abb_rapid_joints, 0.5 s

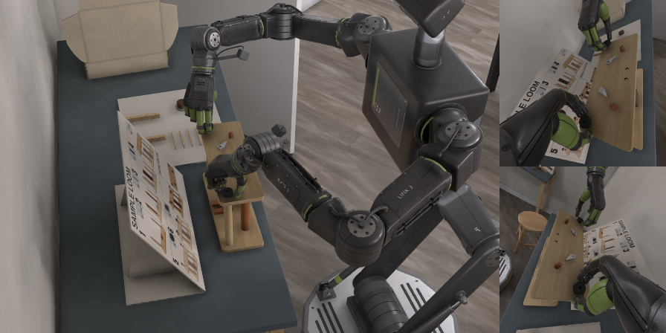R joints 61 58 -51 96 98 -75 -34, 487 -250 204, -1 0 -100, 41 91 0, 31, tips 15 24 124, 23 69 125, 6 70 125, -10 40 66, -21 39 60. L joints 81 30 -79 101 71 -63 21, 498 6 204, 0 0 -100, -63 78 0, 31, tips 15 -23 124, 23 -70 125, 6 -70 125, -10 -40 66, -21 -39 59. Torso joints 447. Base. Camera 779 1195 1410, -20 -71 -68, -96 28 0
T_ROB_R: MoveAbsJ [61.2,58.4,-51.0,96.4,97.5,-74.6,-34.3], vmax, fine, tool0;
T_ROB_R: g_MoveTo 30.6;
T_ROB_R: Set_thumb [14.5,24.1,124.2];
T_ROB_R: Set_index [23.4,69.3,125.1];
T_ROB_R: Set_middle [6.0,70.1,125.5];
T_ROB_R: Set_ring [-9.8,40.1,66.1];
T_ROB_R: Set_little [-21.3,39.2,59.8];
T_ROB_L: MoveAbsJ [80.7,30.4,-78.8,101.2,70.5,-62.9,20.7], vmax, fine, tool0;
T_ROB_L: g_MoveTo 31.4;
T_ROB_L: Set_thumb [14.9,-23.5,124.1];
T_ROB_L: Set_index [23.5,-69.6,125.5];
T_ROB_L: Set_middle [6.2,-70.3,125.2];
T_ROB_L: Set_ring [-9.6,-40.0,65.9];
T_ROB_L: Set_little [-21.2,-39.1,59.4];
Set_torso [447.1];
Set_base [0.0,0.0,0.0];

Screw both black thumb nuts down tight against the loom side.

T_ROB_R: MoveAbsJ [65.1,50.5,-51.4,82.8,105.9,-90.3,-62.8], vmax, fine, tool0;
T_ROB_R: g_MoveTo 17.9;
T_ROB_R: Set_thumb [14.6,30.7,124.3];
T_ROB_R: Set_index [23.5,62.6,125.2];
T_ROB_R: Set_middle [6.0,60.6,125.6];
T_ROB_R: Set_ring [-9.8,40.1,66.2];
T_ROB_R: Set_little [-21.2,39.2,59.9];
T_ROB_L: MoveAbsJ [79.5,26.5,-77.9,106.0,53.5,-76.6,53.0], vmax, fine, tool0;
T_ROB_L: g_MoveTo 20.7;
T_ROB_L: Set_thumb [15.1,-25.6,124.2];
T_ROB_L: Set_index [23.5,-61.1,125.5];
T_ROB_L: Set_middle [6.2,-61.7,125.3];
T_ROB_L: Set_ring [-9.7,-40.1,65.1];
T_ROB_L: Set_little [-20.9,-38.9,59.6];
Set_base [-0.1,0.0,0.0];
